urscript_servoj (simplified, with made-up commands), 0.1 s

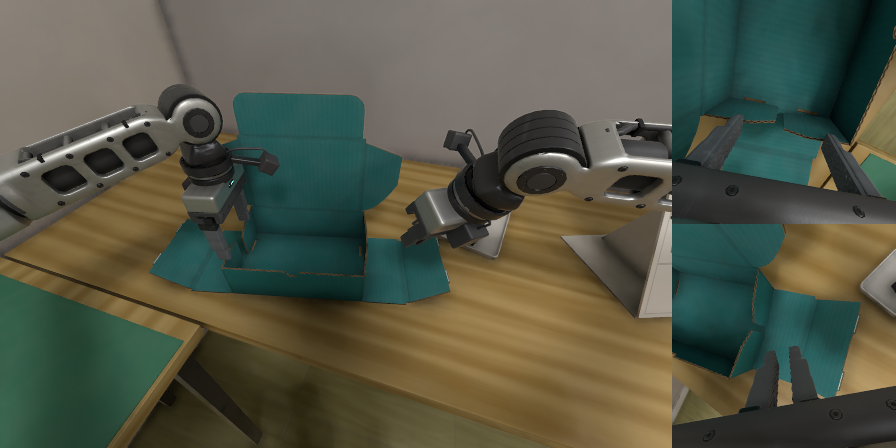R joints 93 60 -93 129 75 -66 55, 412 -151 933, 37 27 -89, 33 -93 -15, 14. L joints 77 35 -73 93 80 -100 -43, 475 153 903, 0 0 -100, -99 15 0, 87. Torso joints 362. Base. Head -4 43. Camera 121 -6 1241, 73 -5 -68, -7 -100 0
right: servoj([1.6299, 1.0476, -1.6289, 2.2572, 1.3166, -1.1515, 0.9623])
right: rq_move(223)
left: servoj([1.3484, 0.6124, -1.2779, 1.6277, 1.3970, -1.7378, -0.7435])
left: rq_move(54)
set_torso([0.362])
set_base([0.000, 0.000, 0.0000])
set_head([-0.0681, 0.7490])

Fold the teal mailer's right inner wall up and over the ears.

right: servoj([1.5890, 1.1551, -1.6550, 2.2153, 1.2667, -1.1900, 1.0965])
left: servoj([1.3265, 0.6141, -1.2917, 1.6297, 1.3811, -1.7145, -0.7429])
left: rq_move(53)
set_base([0.000, 0.000, -0.0001])
